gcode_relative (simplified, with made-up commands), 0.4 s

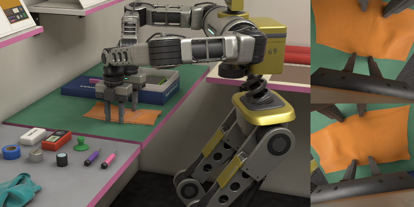R 394 -16 14, 4 6 -100, 89 -46 0, 35. L 447 87 13, 0 0 -100, -89 45 0, 35. Base. Camera 535 1659 639, -13 -93 -34, -99 14 0

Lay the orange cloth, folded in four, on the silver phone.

T1 G91 G1 X0.4 Y-0.3 Z0.2 A0.1 B0.1 C-0.1 S21.9
T2 G91 G1 X0.0 Y0.0 Z0.0 A0.0 B-0.2 C-0.5 S26.1
